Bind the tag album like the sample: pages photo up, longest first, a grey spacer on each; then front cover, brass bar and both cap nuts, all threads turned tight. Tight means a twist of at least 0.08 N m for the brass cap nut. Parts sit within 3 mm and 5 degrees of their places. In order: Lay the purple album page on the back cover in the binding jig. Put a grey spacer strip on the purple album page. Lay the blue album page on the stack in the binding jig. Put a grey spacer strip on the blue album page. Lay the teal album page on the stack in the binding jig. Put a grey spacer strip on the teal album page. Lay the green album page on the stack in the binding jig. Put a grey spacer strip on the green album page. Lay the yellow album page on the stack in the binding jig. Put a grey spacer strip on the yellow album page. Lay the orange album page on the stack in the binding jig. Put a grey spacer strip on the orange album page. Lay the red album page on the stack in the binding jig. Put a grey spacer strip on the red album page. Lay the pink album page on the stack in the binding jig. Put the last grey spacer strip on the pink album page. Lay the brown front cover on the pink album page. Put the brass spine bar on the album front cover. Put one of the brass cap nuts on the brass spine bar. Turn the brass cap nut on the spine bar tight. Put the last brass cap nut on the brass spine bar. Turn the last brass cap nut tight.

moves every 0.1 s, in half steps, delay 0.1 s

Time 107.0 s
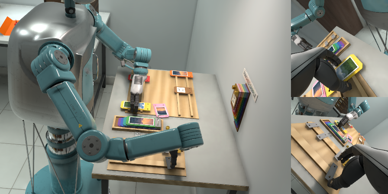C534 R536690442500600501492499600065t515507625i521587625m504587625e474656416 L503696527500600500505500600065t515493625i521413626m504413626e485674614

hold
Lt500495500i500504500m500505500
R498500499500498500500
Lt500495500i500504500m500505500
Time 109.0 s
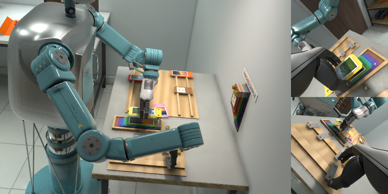C534 R536690442500600501491499600065t515507625i521587625m504587625e474656416 L512683497500600500505500600054t515488624i521419626m504419625e500665583

hold
hold
hold
L499508502
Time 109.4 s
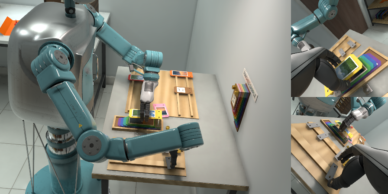C534 R536690442500600501491499600065t515507625i521587625m504587625e474656416 L513684496500600500505500600054t515488624i521419626m504419625e500666583

L500514500
L500514500
L500508500
L500506500
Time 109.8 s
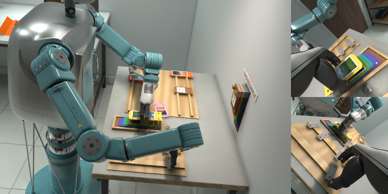C534 R536690442500600501491499600065t515507625i521587625m504587625e474656416 L513687496500600500505500600054t515488624i521419626m504419625e499667583

L500506500
hold
hold
hold
L500504500
